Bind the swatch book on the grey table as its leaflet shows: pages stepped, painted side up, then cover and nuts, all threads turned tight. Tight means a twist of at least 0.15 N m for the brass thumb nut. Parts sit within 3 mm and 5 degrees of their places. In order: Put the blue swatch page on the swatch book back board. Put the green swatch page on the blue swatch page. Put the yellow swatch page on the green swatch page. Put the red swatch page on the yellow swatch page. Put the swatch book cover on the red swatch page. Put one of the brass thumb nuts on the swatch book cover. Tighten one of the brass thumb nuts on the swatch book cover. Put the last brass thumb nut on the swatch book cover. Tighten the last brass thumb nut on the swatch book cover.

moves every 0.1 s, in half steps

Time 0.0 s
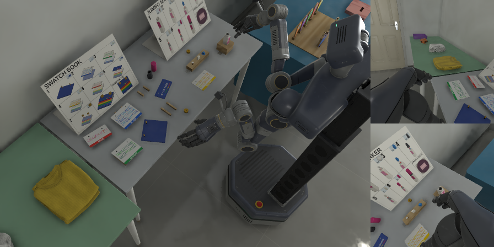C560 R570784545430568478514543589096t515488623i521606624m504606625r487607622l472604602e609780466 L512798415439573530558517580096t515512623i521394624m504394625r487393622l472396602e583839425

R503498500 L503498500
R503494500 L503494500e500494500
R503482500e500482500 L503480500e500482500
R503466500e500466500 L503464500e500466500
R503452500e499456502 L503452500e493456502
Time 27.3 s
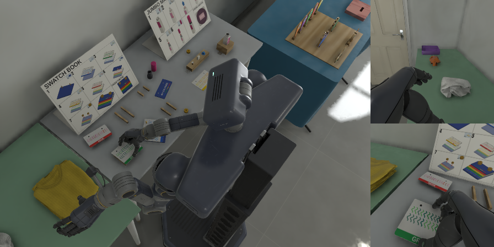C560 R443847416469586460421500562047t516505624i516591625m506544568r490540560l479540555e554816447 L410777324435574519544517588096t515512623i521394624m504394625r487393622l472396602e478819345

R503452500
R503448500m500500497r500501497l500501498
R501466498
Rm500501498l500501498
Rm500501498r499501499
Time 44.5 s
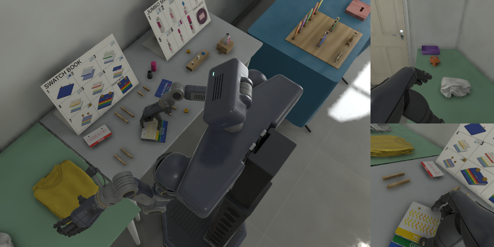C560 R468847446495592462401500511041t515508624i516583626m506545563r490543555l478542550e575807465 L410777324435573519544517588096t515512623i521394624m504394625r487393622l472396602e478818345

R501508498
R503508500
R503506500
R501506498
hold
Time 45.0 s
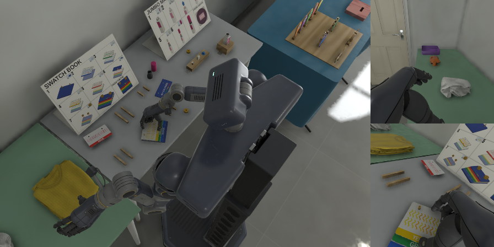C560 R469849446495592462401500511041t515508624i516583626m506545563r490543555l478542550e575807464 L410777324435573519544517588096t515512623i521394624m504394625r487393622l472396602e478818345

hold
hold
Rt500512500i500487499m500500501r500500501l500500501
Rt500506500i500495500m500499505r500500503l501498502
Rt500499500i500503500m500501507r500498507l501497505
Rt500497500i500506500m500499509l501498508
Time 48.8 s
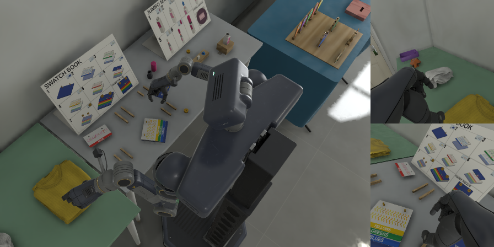C560 R476831477492593464402500521016t516524623i516567624m506543573r490540565l479539558e580798474 L407790345452585520573527563036t515489625i515418626m506457574r490460565l479461559e491820344

R524498599503508500500t499494501i499508501m500500501l500500501 L492534561484530491500t500502500i500496500m500500501r500500501l500500501
R525500598503510500500t499490501 L491534560485532489500t500502500
R525504598503510500500e504480518 L491534560488532489500
R523508597502508501500e497478520 L491532560490532490500
R521512590502508501500e493484517 L491532560489532492500
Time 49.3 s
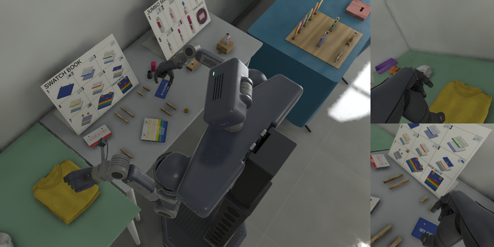C560 R483833504489593466404499529031t515515624i515579626m506544574r490541566l478539560e582793478 L406799363466592521590526534039t515490625i515416626m506456574r490460566l479461560e492821343

R520518577503508500500 L491534560490532490500
R516520559503506500500 L492534558490532490500
R512520544501504498500 L492532558492534491500
R509514529501504498500 L491534560494534491500
L491534560495534489500
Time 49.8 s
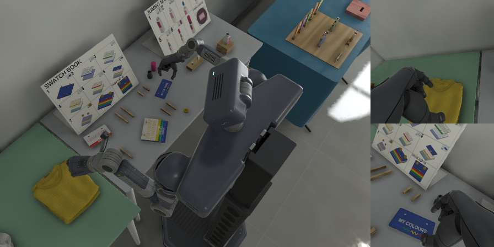C560 R486838517488594467406500533031t515515624i515579626m506544574r490541566l478539560e579792480 L404809380481596521598518502039t515490625i515416626m506456574r490460566l479461560e489820345

R500500500 L491534560495534489500
L490534557497534490500
L489534559499534492500
L491534560499534492500
L491534560499534492500
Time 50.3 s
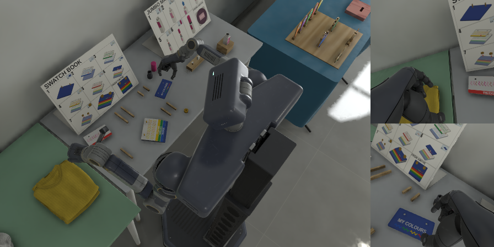C560 R486838517488594467406500534031t515515624i515579626m506544574r490541566l478539560e579792480 L401819397497598521595509470039t515490625i515416626m506456574r490460566l479461560e482819348

L491534560502534491500
L491534560503534490500
L492534558503534490500
L492534558504534491500
L491534560506534492500
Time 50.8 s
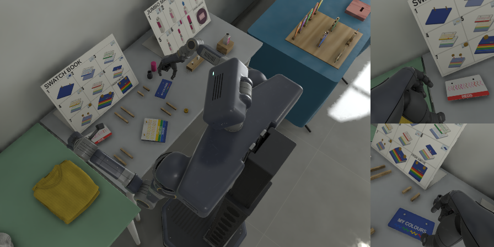C560 R486838517488594467406500534031t515515624i515579626m506544574r490541566l478539560e579792480 L400829414514597521581501441039t515490625i515416626m506456574r490460566l479461560e473816352

L491532560506532492500
L490532557507532490500
L492530551508530493500
L494526542506524495500
L497516528505514496500
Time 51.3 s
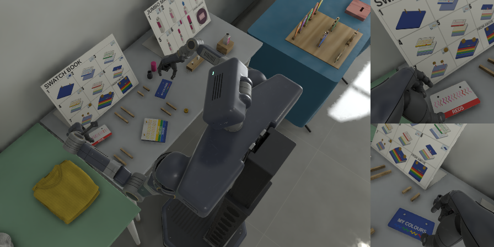C560 R486838518488594467406500534031t515515624i515579626m506544574r490541566l478539560e579792480 L398837429527594520562499422039t515490625i515416626m506456574r490460566l479461560e463811357

L500506510504506498500
L500500500
hold
hold
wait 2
L502498497
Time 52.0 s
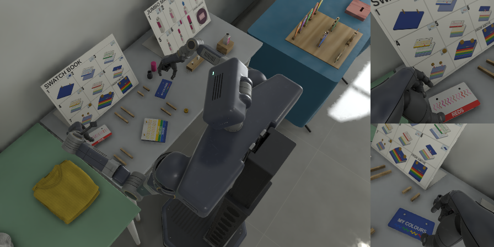C560 R486838517488594467406500534031t515515624i515579626m506544574r490541566l478539560e579792480 L398837429527594521561500421039t515490625i515416626m506456574r490460566l479461560e462810358

hold
L501498496
hold
hold
L518500513
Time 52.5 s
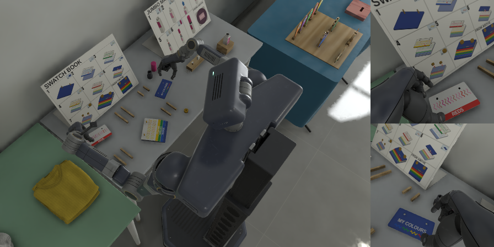C560 R486838517488594467406500534031t515515624i515579626m506544574r490541566l478539560e579792480 L398837429527594521561500421039t515490625i515416626m506456574r490460566l479461560e462810357

L534502525500498500500
L538514526
L529526521500498500500
L515534511500498500500
L504532501500498500500
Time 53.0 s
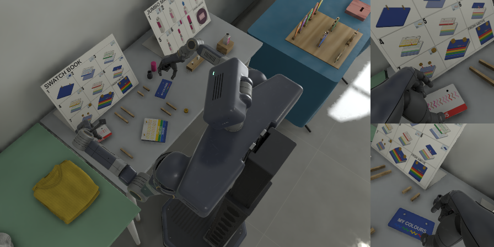C560 R486838518488594467406500534031t515515624i515579626m506544574r490541566l478539560e579792480 L405843435527594521562500422039t515490625i515416626m506456574r490460566l479461560e466813358

L502528497
L501522498
L501518498
L500512497
L500506497
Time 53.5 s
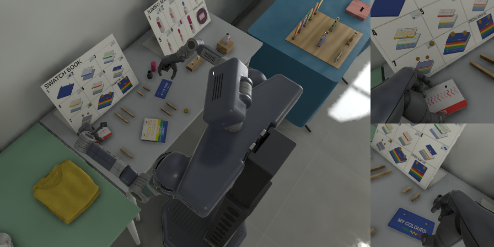C560 R486838518488594467406500534031t515515624i515579626m506544574r490541566l478539560e579792480 L405849435527594521563500422039t515490625i515416626m506456574r490460566l479461560e468813357

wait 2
Lt500496500i500503500
Li500504500
Lt499496500
Lt499496500i499498500
hold
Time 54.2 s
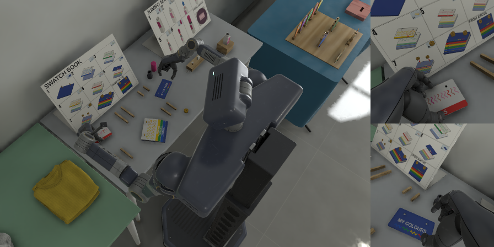C560 R486838517488594467406500534031t515515624i515579626m506544574r490541566l478539560e579792480 L405849435527594521563500422035t516487625i515419626m506456574r490460566l479461560e468813357

Lt500496500
hold
Lt499496500i500499500
Lt499496500
Li500498500
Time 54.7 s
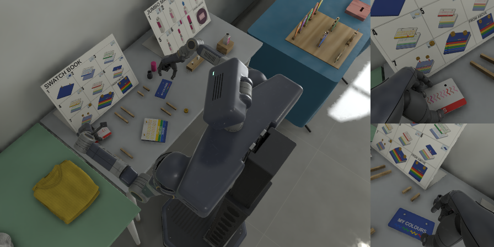C560 R486838517488594467406500534031t515515624i515579626m506544574r490541566l478539560e579792480 L405849435527594521563500422033t516484625i515415626m506456574r490460566l479461560e468813357

Lt499496500
Lt499496500i500498500
Lt500496500
Lt500495500i501498500
Lt500500499
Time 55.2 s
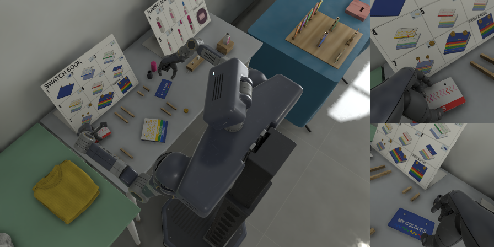C560 R486838517488594467406500534031t515515624i515579626m506544574r490541566l478539560e579792480 L405849435527594521563500422032t516481625i515412626m506456574r490460566l479461560e468813357

Lt500495499i501505500m500500499r500500499l500500499
Lt500490498i500511500m500500497r500500497l500500497
Lt500486497i500515499l501500497
Lm500500497r500500497
L501494498m500500497r500500497l501499498
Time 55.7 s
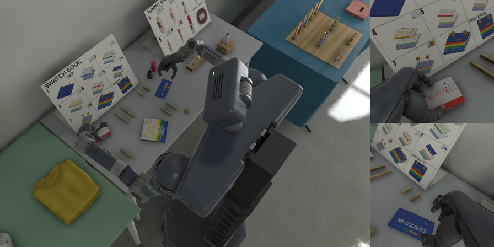C560 R486838517488594467406500534031t515515624i515579626m506544574r490541566l478539560e579792480 L405849435527594521563500422029t515479624i515414626m506456571r490460563l479461557e468813357

L501486498i501512500m500500497l501500498
L501476498m500500497r500500497l500500498
L500466497m500500497r500500497l500500498
L500454497
L501448498m500500497r500499497l500499498
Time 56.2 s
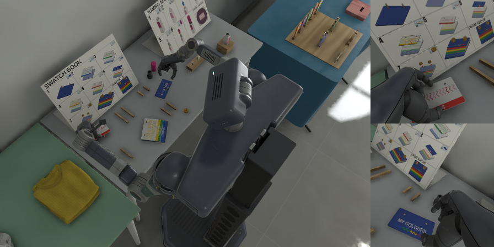C560 R486838517488594467406500534031t515515624i515579626m506544574r490541566l478539560e579792480 L405841435526594521563500422028t515478624i516414626m506456567r490460559l479460554e467813358

L501466498
L501488498m500500497l500499498
hold
Lm500499498r500499499l500499499
L504496498500498500500
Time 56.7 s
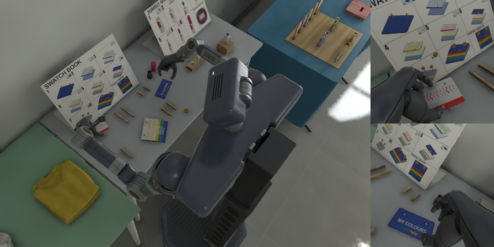C560 R486838517488594467406500534031t515515624i515579626m506544574r490541566l478539560e579792480 L405837435527594521563500422028t515478624i516414626m506456563r490459557l478459551e466812358

L522486501500492500500
L545476503500484503500r499498499
L570474507500476503500
L587476510500472500500
L595484513500470500500
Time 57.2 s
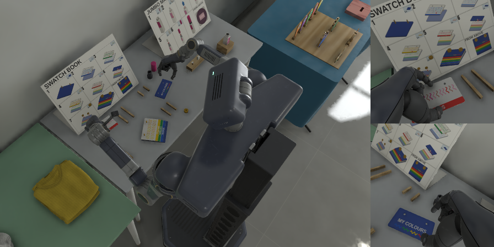C560 R486838517488594467406500534031t515515624i515579626m506544574r490541566l478539560e579792480 L419832437522594526575501434029t515478624i516414626m506455562r490457555l478458551e476817355

L595492513500468500500
R500498497 L596496511501468498500
L598500512501468498500
L598502512503468500500
L598506512504466498500
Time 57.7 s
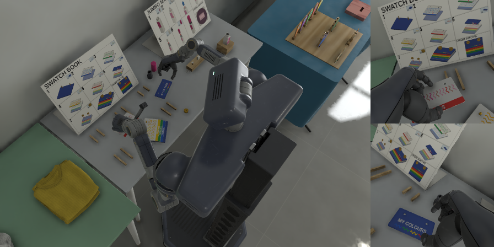C560 R486838517488594467406500534031t515515624i515579626m506544574r490541566l478539560e579792480 L445831440513594532591501459029t515478624i516414626m506455562r490457555l478458551e490820348

L593514511505468496500
L587522510505470496500
L574532507502472497500
L557536507502476497500
L541536505504482498500
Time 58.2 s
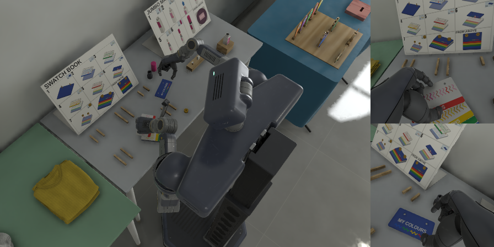C560 R486838517488594467406500534031t515515624i515579626m506544574r490541566l478539560e579792480 L466838443505593537599500485029t515478624i516414626m506455562r490457555l478458551e492821347

L529530501504486498500
L514516498
L504504498
hold
hold
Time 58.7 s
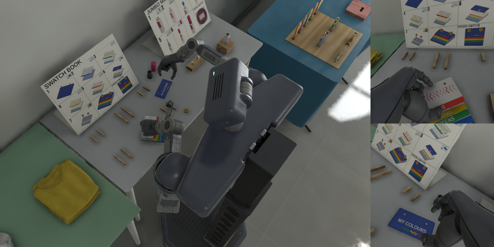C560 R486838517488594467406500534031t515515624i515579626m506544574r490541566l478539560e579792480 L470842444504592539600500492029t515478624i516414626m506455562r490457555l478458551e492821347

L496502502
L493504502500498500500
L494506501
L498506499
L500508497
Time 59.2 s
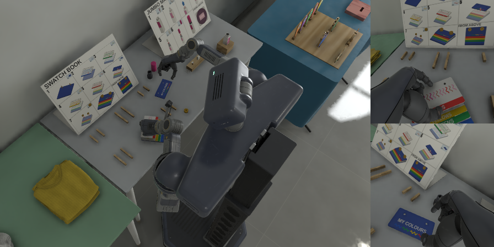C560 R486838517488594467406500534031t515515624i515579626m506544574r490541566l478539560e579792480 L469844445503592539600499492029t515478624i516414626m506455562r490457555l478458551e492821347

L500508497
L500508497
L500506497
L500506497
L500506497
